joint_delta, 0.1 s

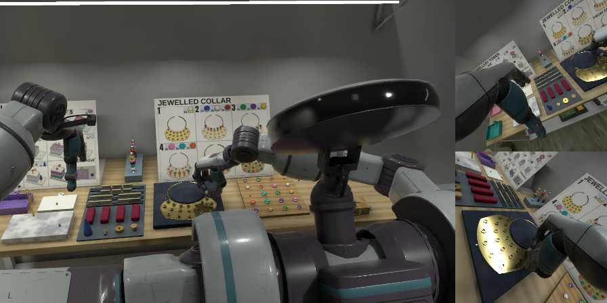R joints 110 25 -77 105 51 -68 42, 756 131 44, 6 4 -100, 78 62 7, 0, tips 24 44 133, 27 70 136, 8 55 79. L joints 97 94 -40 120 85 -74 29, 603 495 251, 0 0 -100, -100 0 0, 119, tips 21 14 152, 30 -130 154, 6 -130 154. Torso joints 283. Base. Camera -352 283 795, 87 -17 -47, -18 -98 2

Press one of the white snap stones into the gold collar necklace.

R496501499497499506493500t501504498i500496498m500500500 B500500500
